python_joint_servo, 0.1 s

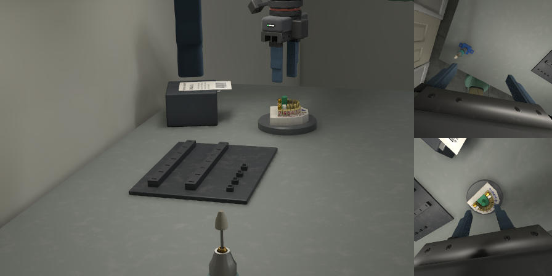R joints -12 84 19 106 86 -97 -129, 595 -694 116, 1 1 -100, -59 -80 -2, 50. L joints 108 33 -90 97 -74 97 -115, 773 71 319, 0 0 -100, 0 -100 0, 110. Torso joints 606. Base. Camera 762 698 437, 0 -95 -31, -100 1 -4
right.servo_j([-0.207, 1.467, 0.323, 1.858, 1.509, -1.687, -2.251])
right.gripper.move(0.050)
left.servo_j([1.880, 0.580, -1.577, 1.695, -1.297, 1.695, -2.010])
left.gripper.move(0.110)
torso.move(0.606)
base.move(0.000, 0.000, 0.000)

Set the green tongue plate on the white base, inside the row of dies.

right.servo_j([-0.174, 1.486, 0.337, 1.854, 1.541, -1.729, -2.247])
right.gripper.move(0.052)
